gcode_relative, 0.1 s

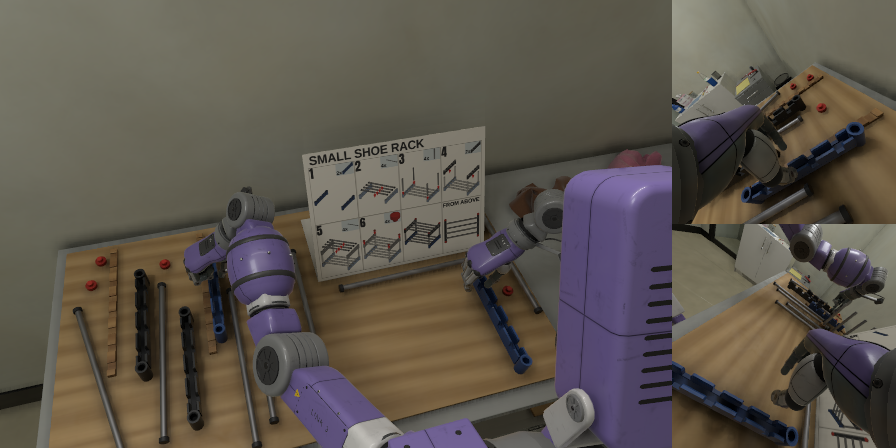R 469 -112 106, 0 0 -100, 1 100 0, 16, tips 15 25 124, 15 68 126, 6 43 74, -10 41 66. L 641 433 91, 0 0 -100, 0 -100 0, 18, tips 15 -24 124, 15 -69 125, 6 -44 74, -10 -40 66. Base. Camera 18 352 982, 60 -19 -77, -26 -96 3

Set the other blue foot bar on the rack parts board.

T1 G91 G1 X0.0 Y0.0 Z0.0 A0.0 B0.0 C0.0 S15.3
T2 G91 G1 X0.1 Y0.0 Z-4.3 A0.0 B0.0 C0.0 S18.1
